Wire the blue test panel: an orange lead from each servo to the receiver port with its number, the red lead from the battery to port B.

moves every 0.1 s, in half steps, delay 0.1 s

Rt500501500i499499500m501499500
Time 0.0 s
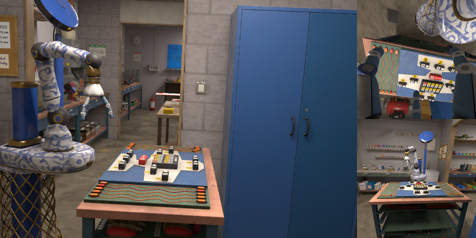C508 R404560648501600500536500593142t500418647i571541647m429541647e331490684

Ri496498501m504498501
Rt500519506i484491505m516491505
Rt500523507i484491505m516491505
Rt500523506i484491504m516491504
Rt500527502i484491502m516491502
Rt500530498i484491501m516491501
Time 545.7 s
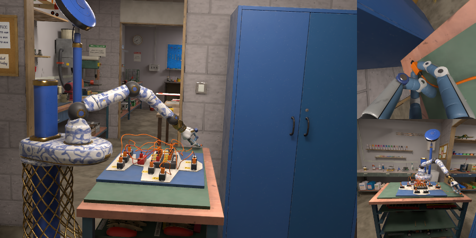C508 R539622804569567527437574478023t500529603i512503648m484503651e433536760

R479426440525518518500
R476422422532522523500
R470420409536526525500
R465422400538528528500
R463426396538530531500
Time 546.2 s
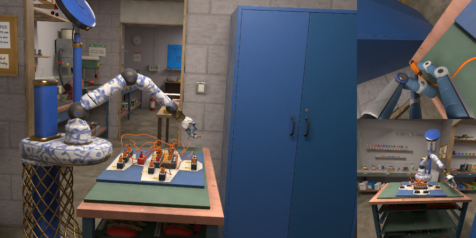C508 R533604786564570531425565507023t500529603i512504648m484503651e431517737

R464428392538532534500
R463436391538532534500e460466391
R462444386536532535500e455472400
R461452382536532535500e454480411
R462460379535532536500e454484421
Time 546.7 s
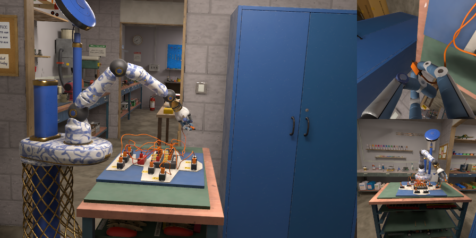C508 R521586755553575539419530551023t500529603i512504648m484503651e418504703

R460466378535532536500e456488433
R459472376533532538500e458492441
R459474376530534537500
R458476375529534539500
R459476373529534539500
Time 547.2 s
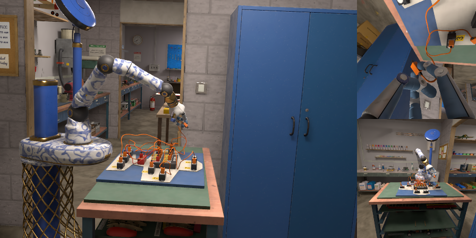C508 R511578727543578547434491575023t500528603i512504648m484503651e409501691

R461476372527534540500
R459476373527534543500
R460480378526534541500
R464494385524534542500
R465512397522534544500
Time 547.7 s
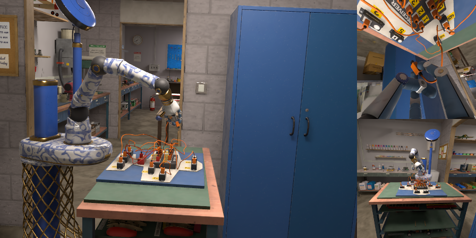C508 R499572691530578555474451584023t500529603i512504648m484503651e405505679

R475538418520532541500
R481562438516528536500
R487588462514522530500
R494604479510516522500
R499602493506510513500
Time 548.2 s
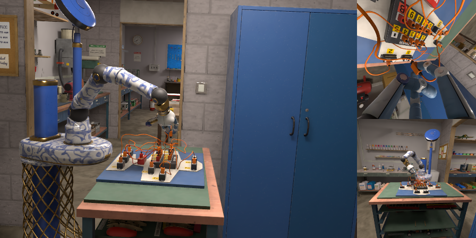C508 R493584675520577561511437577023t500529603i512504648m484503651e409515671

R499594498501506507500
R498576501
R498556501
R500536500
R500522500
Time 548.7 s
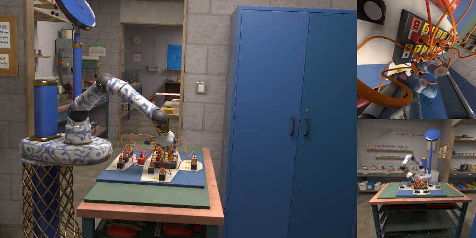C508 R492607674518576562519436574023t500529603i512504648m484503651e414524666

R500510500
hold
hold
hold
hold
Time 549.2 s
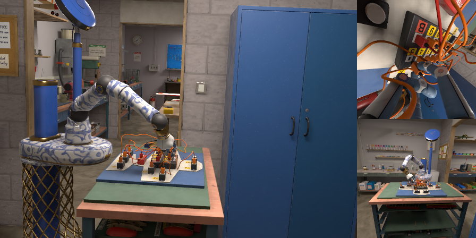C508 R492610674518577562519436574023t500529603i512504648m484503651e415526665

Ri492499496m507502497
Ri486495493m513499495
hold
Ri487496493m513498495
Ri487498494
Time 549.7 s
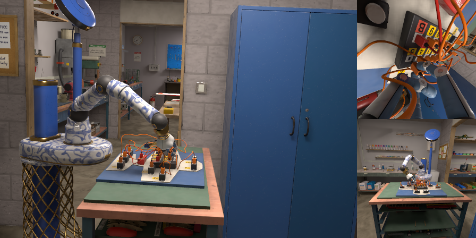C508 R492610674518577561519436574022t500529603i512502647m484504650e415526665

hold
Ri488499495m513498495
hold
hold
hold
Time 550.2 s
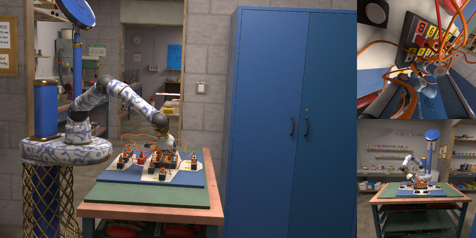C508 R492610674518577561519436574022t500529603i511502647m483503650e415526665

R498504501500506497500
R497508503501510494500
R497508503501512494500
R497508503501514494500
R498510501
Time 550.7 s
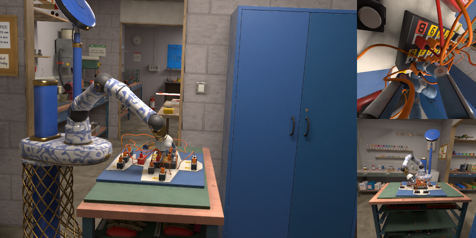C508 R492612675526576560523435572022t500529603i511502647m483503650e411523665

R497510500
R499512498
R500514500
R500516500
R502520499
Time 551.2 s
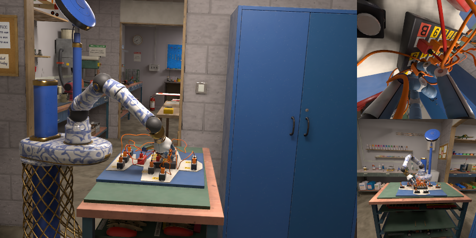C508 R492614675528575560523435572022t500529603i511503647m483504650e411524664

R500520497500500500500
R499516498
R500514500
R501510502
R501502502
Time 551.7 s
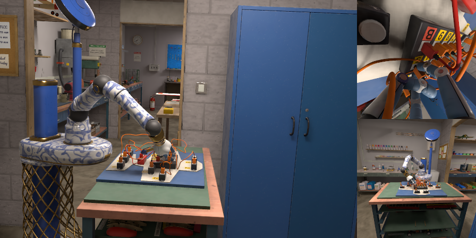C508 R492617674528575560523434572023t500529603i510504647m483507651e412526663

R500498500
R502498499
hold
hold
R500500500
Ri506503500m498501501
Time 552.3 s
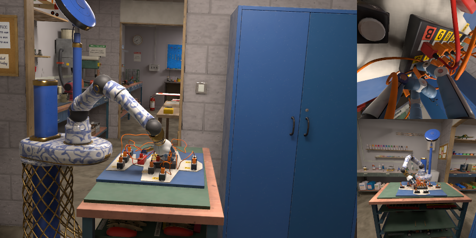C508 R492617674528575560523435572022t500529603i511502647m483506650e412525663

Ri506504500m496502501
Ri506504500m495503500
Ri506504499
Ri506505500m499503498
Ri504505500m500503498
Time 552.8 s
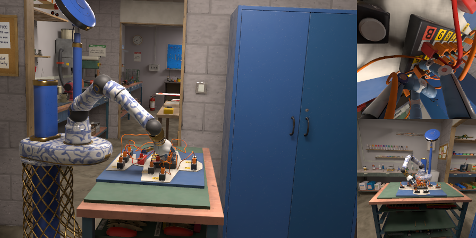C508 R492617674528575559523435572031t500528603i517506646m479508651e412525663

Ri502504501m500503498
Rm501502498
Rm501501498
hold
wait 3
R501486502
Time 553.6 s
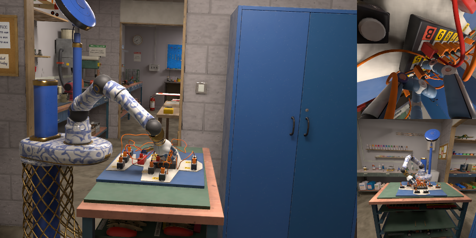C508 R492617674528575560523435572033t500529603i520511647m481511647e412525663

R501474502
R503470503
R505476503
R505486503
R501494502
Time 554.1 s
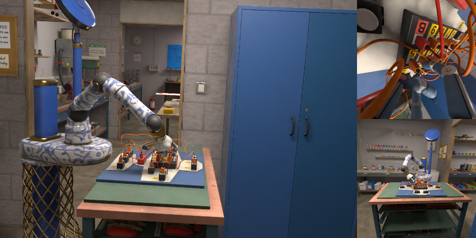C508 R493611675528575559523435572033t500529603i520511647m481511647e411523665

hold
hold
hold
hold
hold
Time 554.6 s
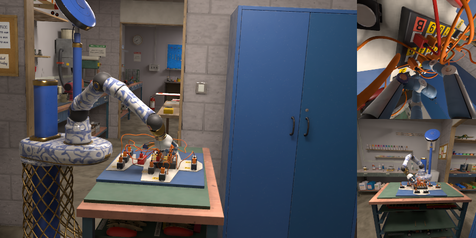C508 R493611675528575560523435572033t500529603i520511647m481511647e411522665

hold
Ri493497501m507496501
Ri486492493m514492493
Ri486492493m514492493
Ri486492492m514492492
Ri487493491m513493491
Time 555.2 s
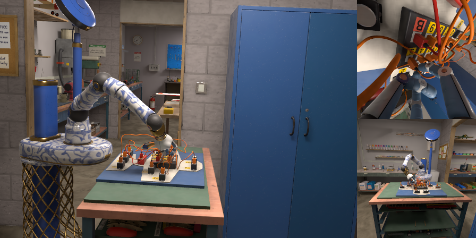C508 R493611675528575560523435572017t500528603i509505643m491505643e411522665

Ri487494491m513494491
Ri487496491
Rt500499498m513498493
Rt500499497i487499493
hold
hold
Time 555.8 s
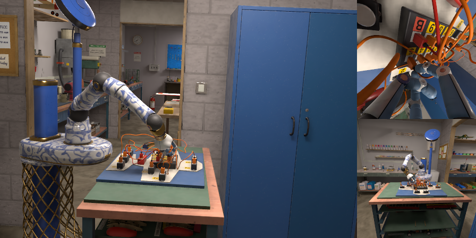C508 R493610675528575560523435572013t500528600i508501641m492501641e411522665

hold
hold
R503504503
R502506506
R501510504t500501502
R500514500
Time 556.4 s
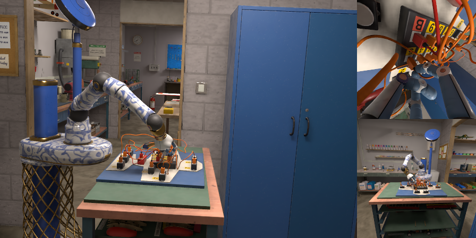C508 R493611676528575560523435572013t500528600i508502641m492502641e411522665

R500514497t500500499
R502512499
Ri488496493m513495492
Ri488495493
hold
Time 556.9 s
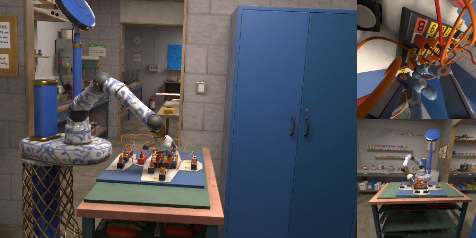C508 R493612675528575560523435572014t500528599i508503641m492504641e411523664

hold
hold
hold
hold
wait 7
R501508502
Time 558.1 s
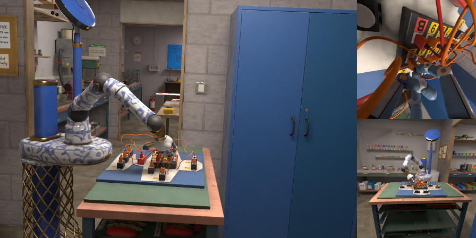C508 R493612675528575560523435572014t500528599i508503640m492503641e411523664

R500512503
R500516500
R499520498
R500520497
Rt500500499
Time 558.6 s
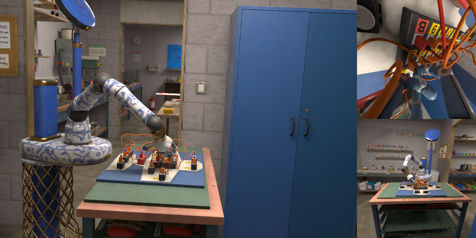C508 R493613676528575560523434572016t500528599i507506640m492506642e411524664

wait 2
R500508500t500500501
R500502500
R500500500
hold
Rt500501503
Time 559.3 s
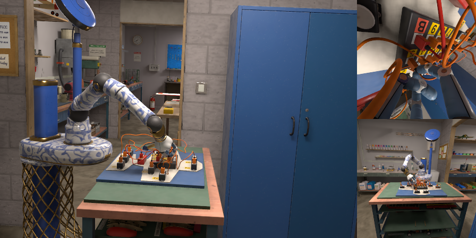C508 R493612676528575560523434572015t500528599i508504640m492504642e411523664

Rt500501502
Rt500500499i504503500m497502499
Ri506504499m494504499
Ri506504499m494504499
Ri507503499m494503499
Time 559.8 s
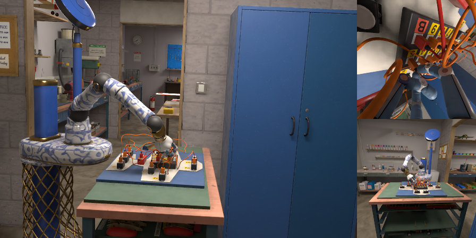C508 R493613675528575560523435572020t500528599i511506640m489506641e411523664

Ri511506503m490506503
Rt500500501i507504505m493504505
Rt500500502i502501504m497502504
Ri499499503m500500503
Rt500500502i499500503m501500502
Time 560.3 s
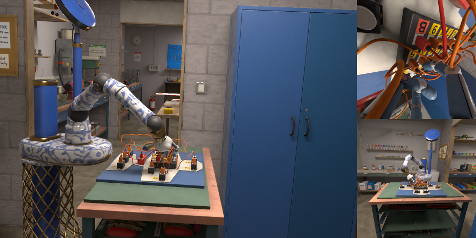C508 R493613675528575560523435572034t500528600i520511643m479511645e411523664

Ri501501503
hold
hold
R499506496
R498510494
R498512494
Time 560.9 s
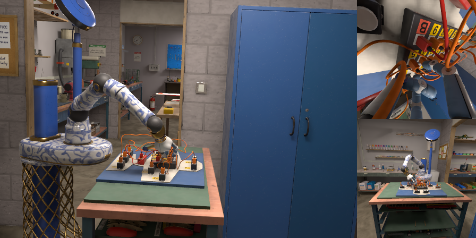C508 R493614675528575560523435572034t500528602i520512647m480511647e411524664

R497512497
R499508498
hold
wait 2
Ri493495500m507496500
Ri486492493m514492493
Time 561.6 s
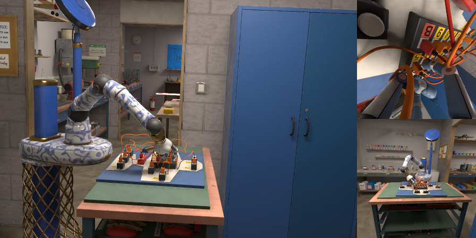C508 R492615674528575560523435572034t500528602i520512647m480511647e412525663

Ri486492493m514492493
Ri496498500m514492492
Ri486494492m514494492
Rm515495492
Ri484494490
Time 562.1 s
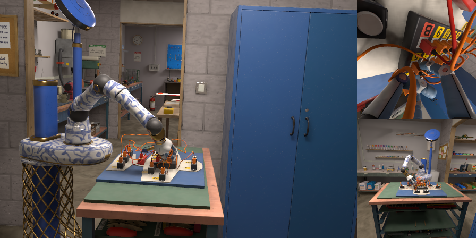C508 R493615675528575560523435572024t500528602i515507646m486506645e412525663

Ri486495492
hold
Ri487496493
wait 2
R499498496
hold
R499496496
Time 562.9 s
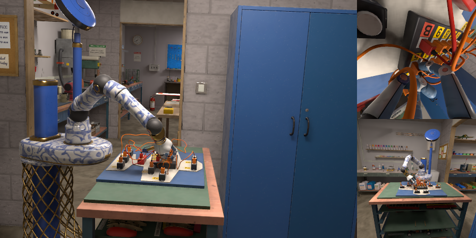C508 R493615675527575560523435572023t500528602i514505644m486506644e412525663

R497494497
hold
hold
R499496496
hold
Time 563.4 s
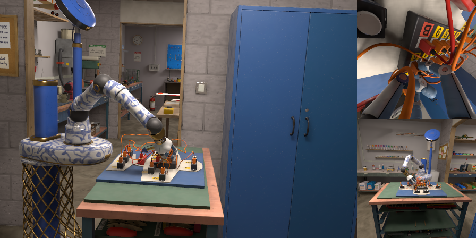C508 R493615675527575560523435572023t500528602i514504644m486505644e412525663

hold
R499500496
R499504496
R499506496e504502502
R499508496e504502502
R499508498e501502502
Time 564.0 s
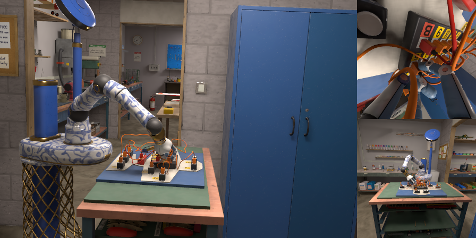C508 R493616675528575560523434572023t500528602i515505644m486506644e412525664

hold
hold
hold
Ri504503499m496502499
Ri506504499m494504499
Ri506504499m494504499
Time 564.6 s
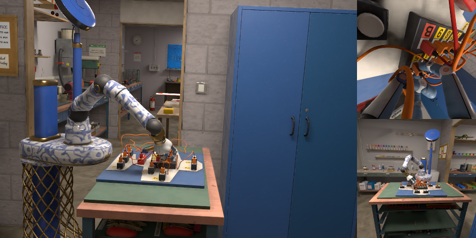C508 R492616674528575560523435572026t500528602i515506643m485508644e412525664

Ri507503498m493504499
R500500500t500500499i504503502m496502502
Rt500500498i501502503m499501503
Ri497500502m502499502
Ri498500503m502499502
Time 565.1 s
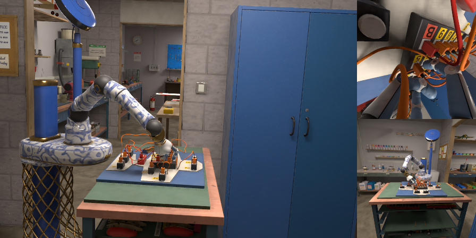C508 R492617674528575560523435572035t500528600i521511645m478512646e412526664

Rt500500501m502499501
Rm501500501
Rt500500502
hold
R500498500
R497492497
R495484491
R491468479496500501500
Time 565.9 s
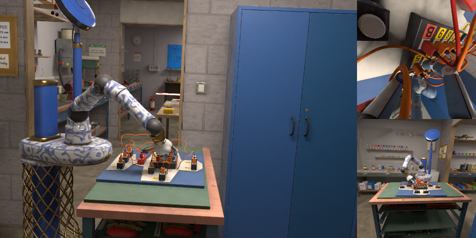C508 R492616674528575560523435572034t500528602i520511647m480511647e412525664

R485452466490500503500
R477432449476500512500
R471420439463500517500
R472414440452500523500
R476418448448498524500
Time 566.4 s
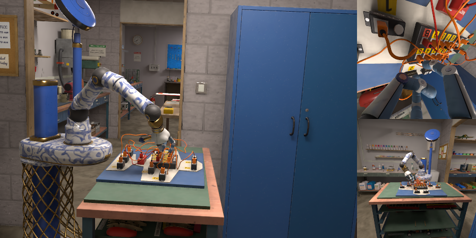C508 R487602663522586546527449582034t500528602i520511647m480511647e409515670

R484436461457498520500
R492458478470500514500
R497480490483500508500
hold
hold
